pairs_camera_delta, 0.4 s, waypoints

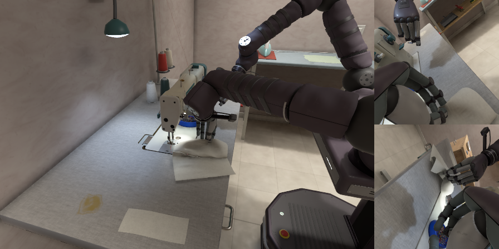R 152 -96 984, -48 68 55, -27 49 -83, 0, tips 17 31 121, 17 55 123, 7 35 79, -9 32 70, -22 32 62. L 82 55 785, 2 81 59, -25 57 -78, 0, tips 17 -40 138, 23 -52 142, 5 -46 139, -12 -43 136, -28 -45 121. Camera 1261, 0 -86 -51

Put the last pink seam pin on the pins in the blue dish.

R: position x=+0 y=+0 z=+0 thumb thumb_x=+0 thumb_y=+0 thumb_z=+0 index index_x=+0 index_y=-1 index_z=+0 middle middle_x=+0 middle_y=+0 middle_z=+1 ring ring_x=+0 ring_y=+0 ring_z=+0 little little_x=+0 little_y=+0 little_z=+0 | L: position x=+21 y=+2 z=+41 rotation rx=-2.9 ry=+0.9 rz=+1.6 thumb thumb_x=+1 thumb_y=-25 thumb_z=-11 index index_x=-4 index_y=+19 index_z=-9 middle middle_x=+0 middle_y=+5 middle_z=-2 ring ring_x=+0 ring_y=+0 ring_z=+0 little little_x=+0 little_y=+0 little_z=+0
